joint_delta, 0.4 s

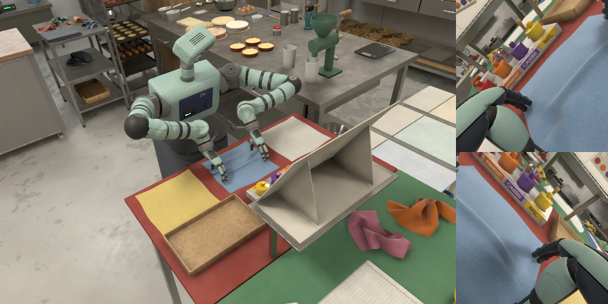R joints 117 58 -107 137 -158 88 -88, 456 -112 855, 4 0 -100, 100 -5 4, 81, tips 13 -11 103, 18 89 104, 3 90 105. L joints 86 58 -73 134 78 -108 128, 465 102 854, 3 0 -100, -100 5 -3, 81, tips 13 10 103, 18 -89 104, 3 -89 105. Torso joints 153. Base. Camera 1391 -661 1828, -66 43 -62, 59 80 -7

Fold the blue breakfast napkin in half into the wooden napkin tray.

R496499497500494499503500t500501500i500500500m500500500 L496498498500495500502500t500500500i500500500m500500500
